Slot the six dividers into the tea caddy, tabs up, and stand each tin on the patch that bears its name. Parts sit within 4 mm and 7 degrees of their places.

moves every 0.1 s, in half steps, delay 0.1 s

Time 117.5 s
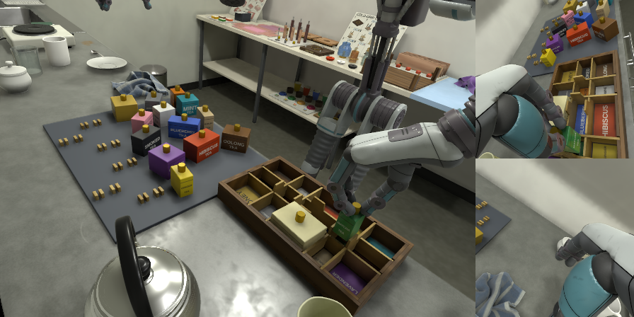C534 R412542523500600501424501435119t521486652i530630654m506630655e496531622 L555579343499600501595501469006t522457653i534432654m508430654e687501352

L500538500
L498532499
L500526500
L500514500
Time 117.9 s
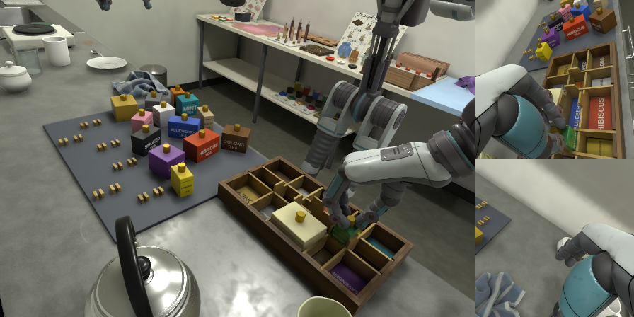C534 R412542523500600501424501435119t521486652i530630654m506630655e496531622 L556586343500600501595501469006t522457653i534432654m508430654e686502352

Lt500491498i499505499m500504499
hold
hold
Lt500493498i499504499m500503499
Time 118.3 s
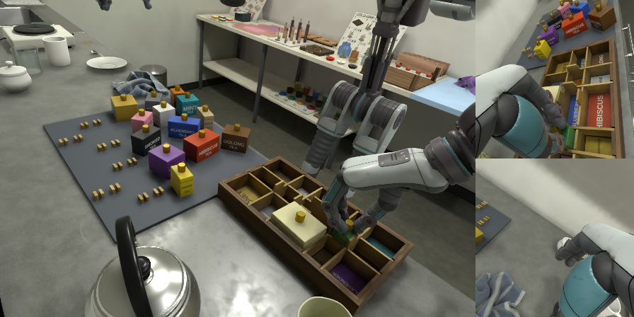C534 R412542523500600501424501435119t521486652i530630654m506630655e496531622 L556588343499600501595501469006t521457653i534432655m509430655e686503352

Lt500498499i500501499m500501499
Lt500501500i500499500m500499500
hold
Lt500501500i500499500m500499500
L500500500i500499500m500498500
L500496500t500503500i500496500m500496500
L500490500t500506500i500490500m500491500
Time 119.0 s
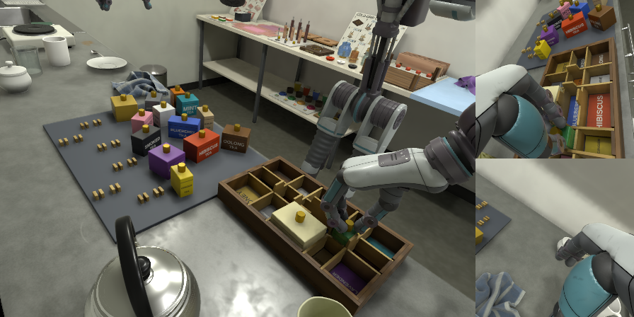C534 R412542523500600501424501435119t521486652i530630654m506630655e496531622 L556588343499600501595501469010t521459653i534430655m509428654e686503352

L499478502t500508500i500487499m500489500
L496468502t500505500i500491500m500493500
L489462505500498500500t500502500i500496500
L476462510500492500500
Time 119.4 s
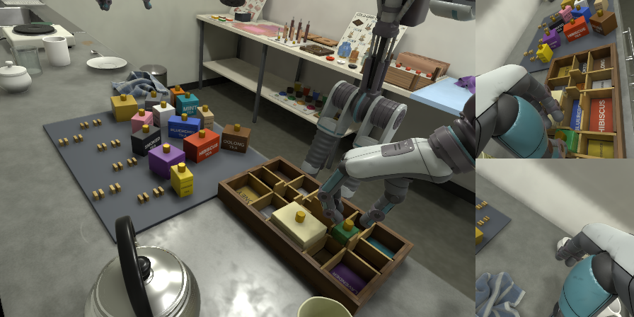C534 R412542523500600501424501435119t521486652i530630654m506630655e496531622 L555583343499600501595501470028t521466653i534418655m509418654e686502352

L450470521500482500500
L424478533500474500500e449492485
L405488542498468499500
L395494545497462500500
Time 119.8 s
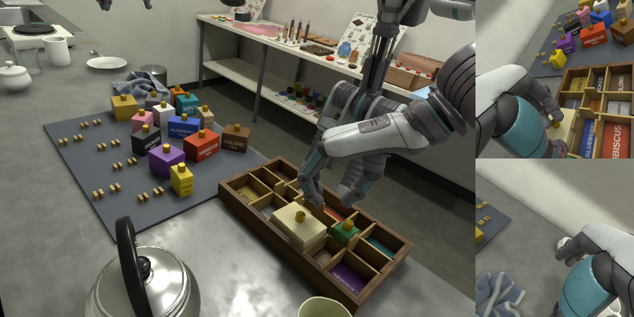C534 R412542523500600501424501435119t521486652i530630654m506630655e496531622 L543577348500600501599501484028t521466653i534418655m509418654e681501350

L396502548499460502500
L398500545499460502500
L401498544499460502500e400512491
L401500544499458502500e394514497
